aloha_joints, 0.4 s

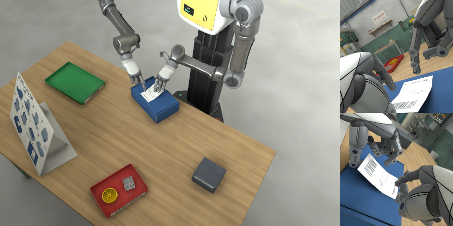R joints 40 58 -79 125 39 -33 16, 465 -104 906, 3 10 -99, 34 94 10, 0, tips 27 86 101, 31 118 131, 6 43 75, -11 40 63. L joints 2 11 -70 108 -57 -89 87, 421 6 899, 45 2 -89, -85 -29 -43, 22, tips 15 -24 122, 17 -77 123, 7 -48 80, -11 -43 71. Torso joints 852. Base. Camera 1149 687 2052, -46 -37 -81, -66 75 4
[0.040, 0.190, -1.218, 1.883, -0.991, -1.546, 1.522, 0.21, 0.015, -0.024, 0.122, 0.017, -0.077, 0.123, 0.007, -0.048, 0.080, -0.011, -0.043, 0.071, 0.703, 1.019, -1.372, 2.188, 0.686, -0.574, 0.276, 0.00, 0.027, 0.086, 0.101, 0.031, 0.118, 0.131, 0.006, 0.043, 0.075, -0.011, 0.040, 0.063, 0.852, 0.000, 0.000, 0.000]

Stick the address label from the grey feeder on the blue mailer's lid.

[0.040, 0.190, -1.218, 1.883, -0.991, -1.546, 1.522, 0.21, 0.015, -0.025, 0.123, 0.017, -0.077, 0.123, 0.007, -0.048, 0.080, -0.011, -0.043, 0.070, 0.662, 0.975, -1.382, 2.116, 0.655, -0.541, 0.251, 0.00, 0.027, 0.085, 0.102, 0.031, 0.119, 0.131, 0.005, 0.044, 0.071, -0.011, 0.040, 0.064, 0.852, 0.000, 0.000, 0.000]
